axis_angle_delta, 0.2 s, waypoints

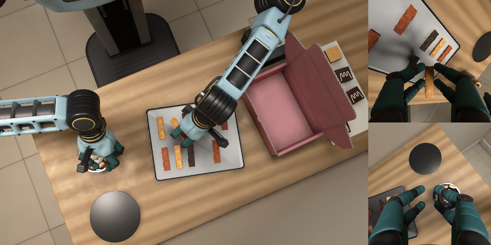R 478 -161 146, 41 -15 -90, -52 -85 -10, 17, tips 19 -16 131, 19 16 131, -19 17 131, -19 -17 131. L 484 62 104, 5 -34 -94, 42 -85 33, 15, tips 19 15 131, 19 -16 131, -19 -16 131, -19 16 131. Base. Camera 572 14 1060, -12 6 -99, 36 93 1

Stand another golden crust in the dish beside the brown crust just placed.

right position: -0.1 3.5 3.0; rotation: 0.83 -0.38 0.41 12.9; gripper: 2.0; thumb: 0.0 -0.2 0.0; index: 0.0 0.2 0.0; middle: 0.0 0.1 0.0; ring: 0.0 -0.1 0.0
left position: 0.0 -4.4 2.0; rotation: -0.30 0.64 0.71 26.0; gripper: 1.5; thumb: 0.0 0.0 0.0; index: 0.0 0.0 0.0; middle: 0.0 0.2 0.0; ring: 0.0 -0.3 -0.1
base: 0.0 0.0 0.0
